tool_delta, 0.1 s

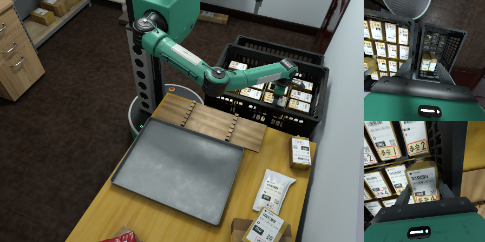R 471 1106 990, -2 100 -4, -39 -5 -92, 70. L 408 866 1447, 0 100 1, 39 -1 92, 68. Base. Camera 1916, 0 79 61, 100 0 0

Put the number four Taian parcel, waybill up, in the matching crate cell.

R501500507500500500497 L500500500 B500500500
